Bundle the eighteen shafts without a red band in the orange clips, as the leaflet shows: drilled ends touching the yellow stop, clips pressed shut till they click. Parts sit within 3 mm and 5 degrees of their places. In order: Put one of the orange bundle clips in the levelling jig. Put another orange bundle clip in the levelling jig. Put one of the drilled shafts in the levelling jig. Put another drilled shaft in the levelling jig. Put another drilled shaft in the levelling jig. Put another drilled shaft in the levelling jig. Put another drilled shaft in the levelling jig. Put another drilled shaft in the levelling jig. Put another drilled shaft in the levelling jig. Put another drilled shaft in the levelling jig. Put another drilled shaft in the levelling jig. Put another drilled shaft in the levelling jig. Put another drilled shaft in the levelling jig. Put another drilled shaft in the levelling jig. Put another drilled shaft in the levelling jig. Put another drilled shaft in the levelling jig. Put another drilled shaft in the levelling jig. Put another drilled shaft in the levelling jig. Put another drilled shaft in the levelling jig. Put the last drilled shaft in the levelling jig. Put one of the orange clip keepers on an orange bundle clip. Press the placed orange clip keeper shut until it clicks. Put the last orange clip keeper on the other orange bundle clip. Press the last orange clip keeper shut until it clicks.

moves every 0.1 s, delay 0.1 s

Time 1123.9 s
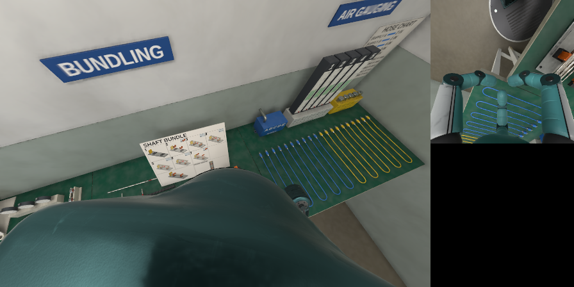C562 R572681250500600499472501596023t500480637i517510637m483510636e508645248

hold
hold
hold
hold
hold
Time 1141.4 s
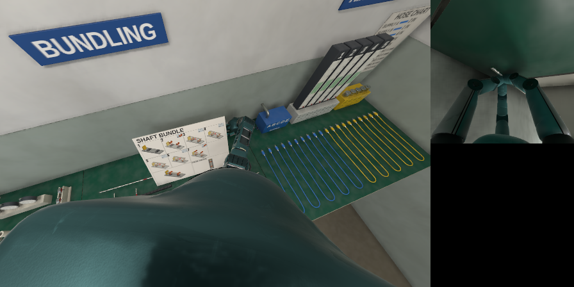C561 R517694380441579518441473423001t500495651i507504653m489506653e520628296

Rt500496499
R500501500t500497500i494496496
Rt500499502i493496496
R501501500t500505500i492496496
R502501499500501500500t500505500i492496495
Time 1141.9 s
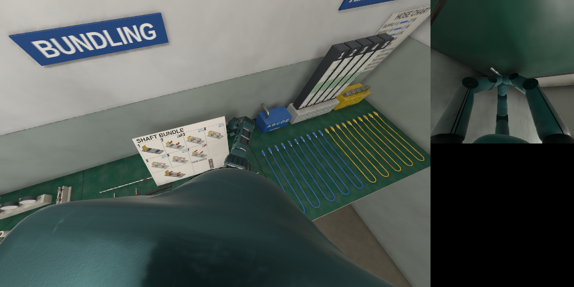C561 R517694380441579518441473423002t500492650i507504652m490506653e520628296

R503502498t500505500i495497497
R504502497500502500500t500506499i497498498
R505502497t500505500i498499499
Rt500501500
Rt500498500i496498498
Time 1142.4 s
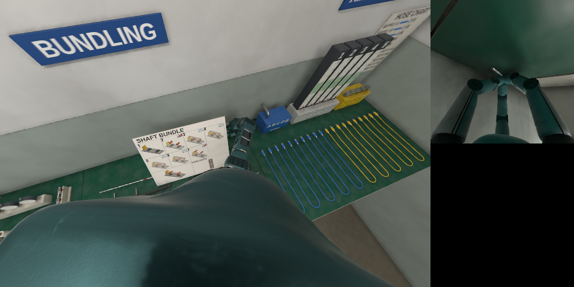C561 R518694380441579520440474425000t500497652i508505653m489506653e521629294

R500500500500500500500t500497499i494497497
Rt500497498i492495495
Rt500497498
Rt500497499
R500500501t500498501
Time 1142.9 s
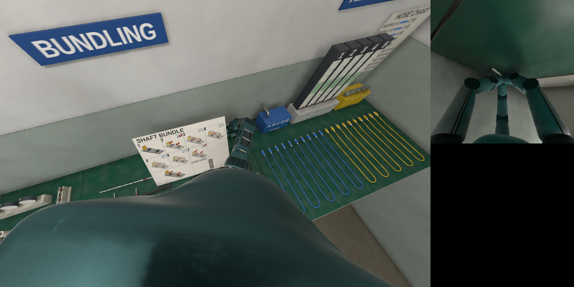C561 R518694379441579520440474425002t500492650i507504652m490506653e520630294

Rt500504501
R504501498500502500500
R510502495499504500500
R513503494499504500500t500501500i499499500
R511503494500504500500t500501500
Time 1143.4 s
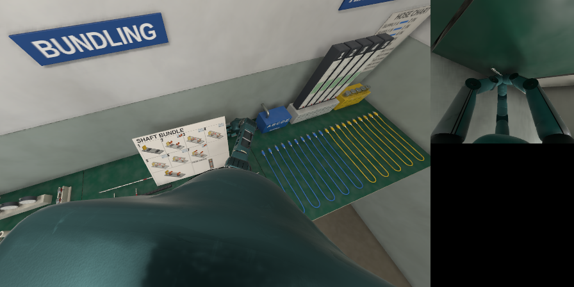C561 R521694379442579522437474427001t500493652i507504652m490506653e521630293

R507502496t500501500
R503502498
hold
R500500500500500500500
Rt500499500
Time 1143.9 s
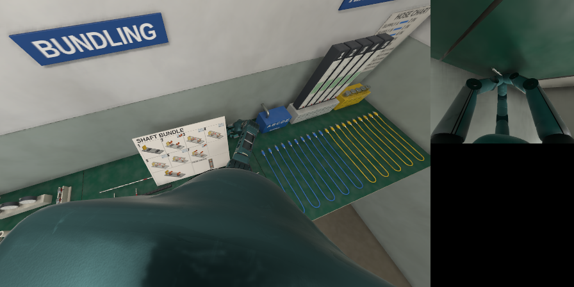C561 R523694378443578524435474429002t500494652i508505653m490506653e521631291

hold
hold
Rt500501500
hold
hold
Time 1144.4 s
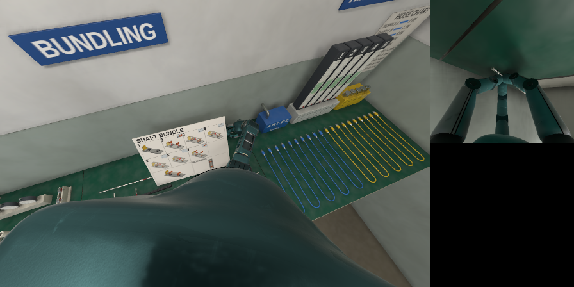C561 R523694377443578524435474429002t500493652i508504653m490506653e521631291

R504502498499501500500t500501499
R507503495499503500500
R506503496
hold
hold
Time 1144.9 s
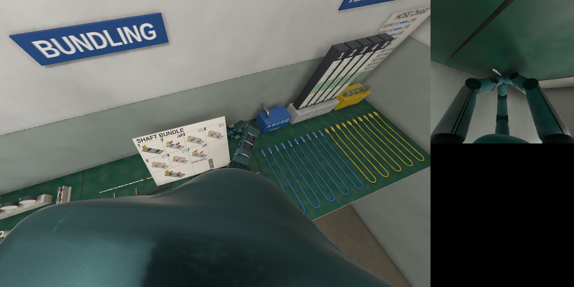C561 R525694377443578525433474430002t500494651i508505653m490506653e522632290

R501502499t500500501
hold
Rt500499501
Rt500499501
R502503499499501499500t500498501
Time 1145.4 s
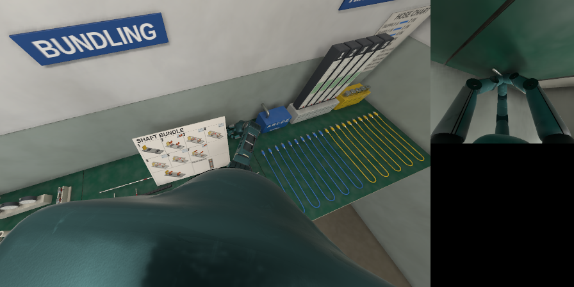C561 R526694376443578525433474430002t500494652i508505653m490506653e522632290

R505503498499502499500t500497501
R510503495500503500500
R517502492500505500500t500496502i497498498
R521502490499507500500t500495502
R523503489499507500500
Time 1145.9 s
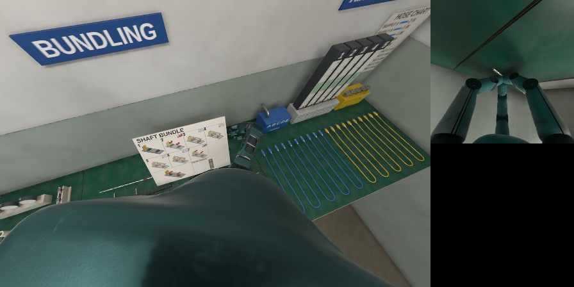C561 R532694374446579529428474436002t500493652i507504652m490506653e523633287

R524503489500506500500i498499499
R524502490500506500500t500498501i498499499
R524502491499506499500t500499501i496498498
R523502491499505499500t500501500i495497497
R523502491499504496500t500502500
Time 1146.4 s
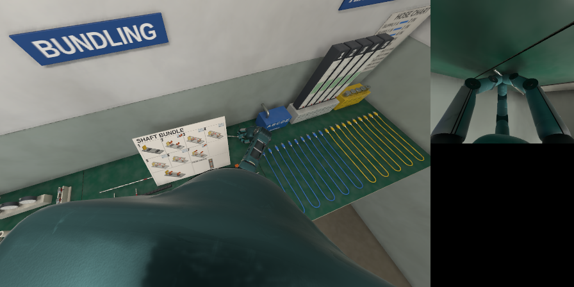C561 R544694369450579534421474444002t500492652i507504652m490506653e526634283

R522502491499504493500t500503499i494496496
R522501491499504491500i493496496
R522501491499504490500
R522502492499504491500
R520502493499503493500t500499500i499499500
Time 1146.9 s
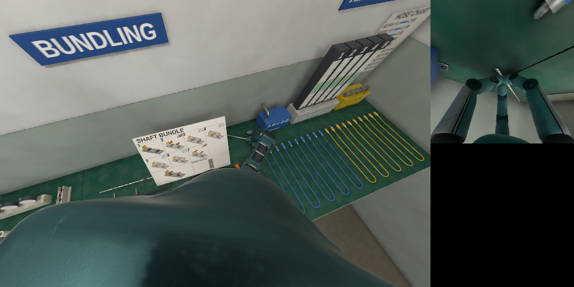C561 R556694364465586536415486450000t500494652i506504652m490506653e526636280

R514501495499502496500i499499499
R508501497i498499499
R504500499t500500499i498499498
R501498500i497498498
R501494500t500499500i496498497
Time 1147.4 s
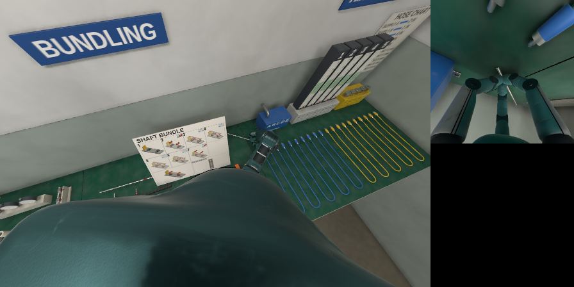C561 R561694363468588536413489452001t500493651i506504651m490506653e526636279

R500491500
R500493500t500501501i495497497
Rt500501500i498499499
Ri499500500
Rt500502499
R500499500t500499497i505503496m496502494
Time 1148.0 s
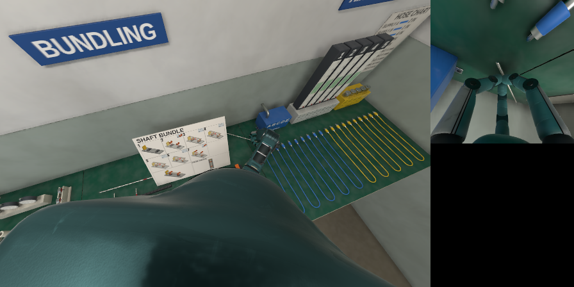C561 R561692363468588536413489452002t500492652i507504652m490506653e526636279

R500495500t500488489i514508488m488507484
R500491500t500484486i516509489
R500492500i515508493
R500495500500501500500t500491495i506504495m495503497
R500496500499503501500t500497498
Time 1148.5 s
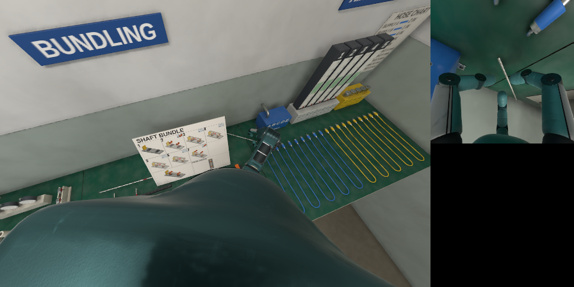C561 R561688363469588536413489452033t500476638i522513639m478512637e526636279

R500495501499507501500
R500495501498516501500t500499500
R498497499496526501500t500500499
R498498499495534501500
R498499499496540501500
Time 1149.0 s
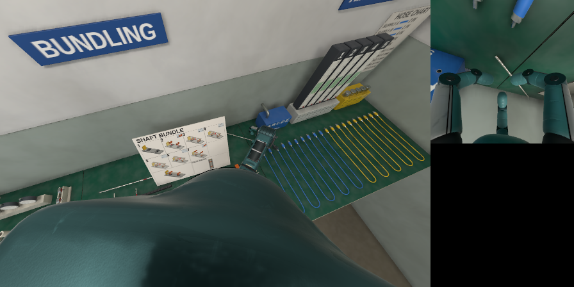C561 R560686363481589541402485487034t500475637i522513637m478513637e522637279

R498500498495543500500
R498500498494545499500
R498500498493546498500
R498500498493546498500
R499500499493545500500
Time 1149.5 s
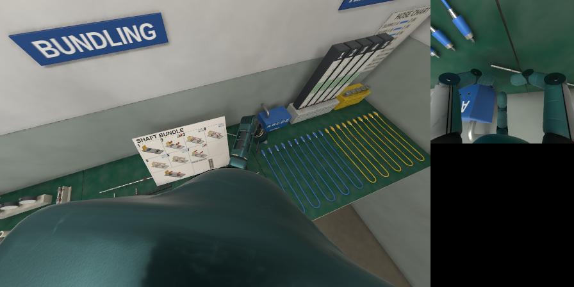C561 R561687361516593533425489566034t500475636i522513637m478513637e518632291

R500500499493545502500
R500499499496545504500
R500499499499545505500
R500499498502545506500
R499498497505544505500
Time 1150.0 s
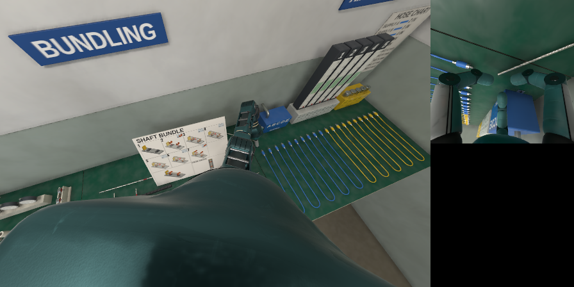C561 R561687360527596509500490600034t500475636i522513637m478513637e525613311

R497498496506544504500
R495499496506544504500
R492499495504543504500
R490499493502543505500
R488500493501543508500
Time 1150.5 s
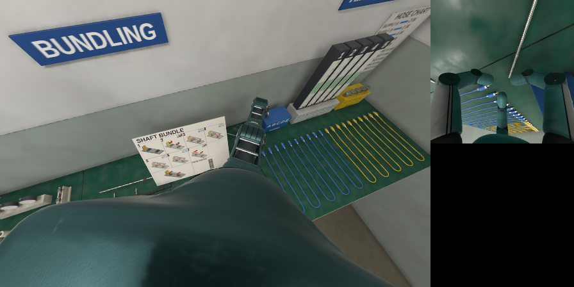C561 R557686357523597496573486567034t500475636i522513637m478513637e532607313

R487500494500543510500
R485500497501543512500
R484500500503542512500
R484501505505541510500
R484501510506541507500
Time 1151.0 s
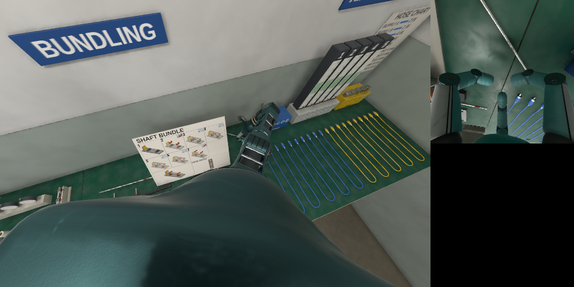C561 R548686356497600491600502494034t500475636i522513637m478513637e536615304

R483502518505540503500
R483504524504539499500
R485508527503535495500
R486513526501530494500
R490515520500521495500
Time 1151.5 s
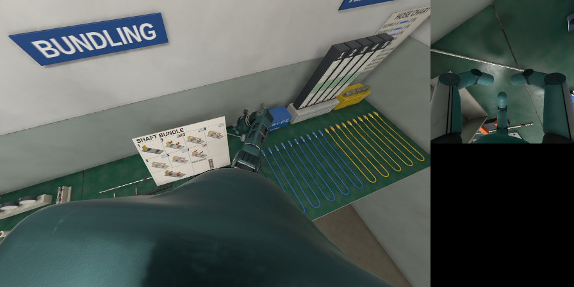C561 R540689369497600500574502433034t500475636i522513637m478513637e527625297

R495515512500511496500
R499513505501505497500
R500509501
R500505500
hold
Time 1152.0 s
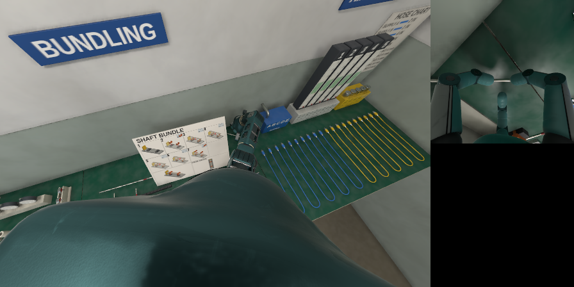C561 R538695372500600500566500425034t500475636i522513637m478513637e525625299

R500500500
hold
R500501500t500502500i498499500m502499500
R500504500t500505500i495497500m505497500
R500507500499500501500
R500508500i495497500m505497500
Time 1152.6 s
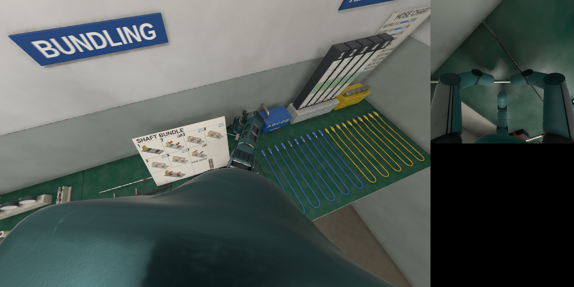C561 R538696372500600500566500425028t500478636i519511637m480511637e526624299

R500507500t500503501i495497500m505497500
R500505500i495497500m505497500
Rt500504500i495497500m505497500
R500501500t500504500i495497500m505497500
Rt500505500i495497500m505497500
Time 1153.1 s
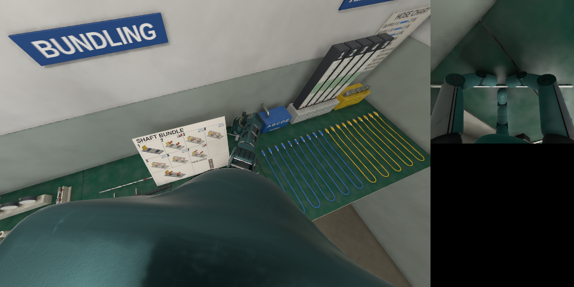C561 R538699372500600500566500425014t500483637i512507637m487507637e526623300

Rt500505500i495497500m505497500
Rt500505499i495497499m500500499
Rt500505500i494497499m500500499
Rt500505500
Rt500505500
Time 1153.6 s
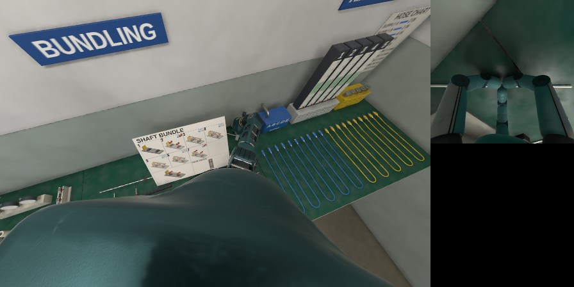C561 R538699372500600500566500425005t500490637i507504638m488507637e526623301

Rt500501500i498499499
Rt500503497i495497495m505497496
R499501498i494497495m506497496
R499500497t500504497i493496495m506496496
R499498497
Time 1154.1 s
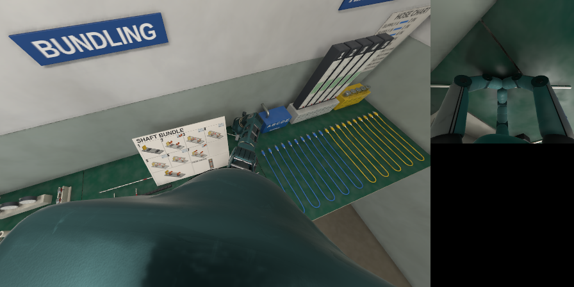C561 R538699372500600500566500425003t500492637i507504637m488507637e526624300

R499496498m507496496
R500492499t500505496i492495494m508495495
R501489500500499500500m509495494
R505484499500496500500t500506496i491495493
R511478497501492500500t500506495i490494492m510494493
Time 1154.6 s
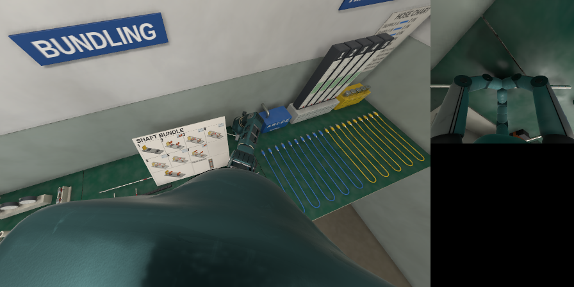C561 R538695371500600499567500426003t500492637i506504637m488507637e526625298

R524476491501483500500
R536478484500474500500t500507495i489494491m512493492
R545482475496465500500
R548486467492459499500t500508494i488493490m512493491
R542491461486457496500
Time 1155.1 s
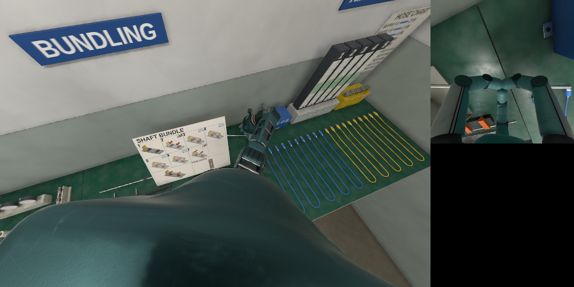C561 R555684362501600498593498463002t500492637i506503637m488507637e539616302

R534496458480457491500
R527503462477457485500
R522509469476458480500
R521510478479459476500
R522509487485459475500
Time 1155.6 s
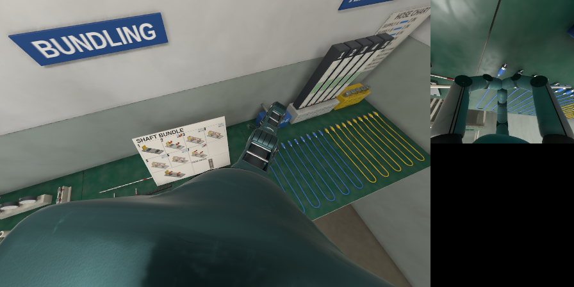C561 R573685342536590474587477543002t500493637i506503637m488507637e536609310

R522505495491460477500
R520499498495462481500
R515494498498464487500
R509491495499465492500
R502489489500466497500
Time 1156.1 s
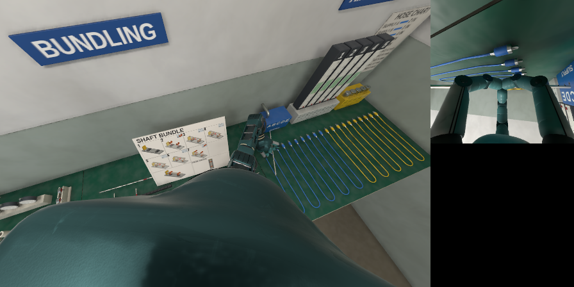C561 R584685341571570506529464589002t500493637i506503637m488507637e522632290

R495487482499466501500
R488485477496466505500
R484485473493466509500
R482485472489466512500
R482486474485466514500
